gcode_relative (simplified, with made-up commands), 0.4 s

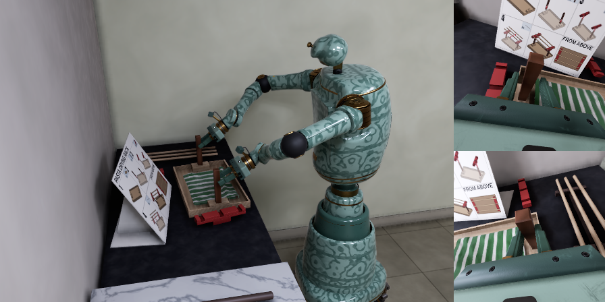R 666 -195 145, 82 14 -55, 17 -99 0, 23. L 598 176 141, 89 15 -44, 17 -99 0, 42. Base. Camera 682 1801 1002, -7 -91 -41, -100 9 -3

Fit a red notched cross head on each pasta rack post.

T1 G91 G1 X0.0 Y0.0 Z0.0 A0.0 B0.0 C0.0 S45.7
T2 G91 G1 X0.0 Y0.0 Z0.0 A0.0 B0.0 C0.0 S45.7
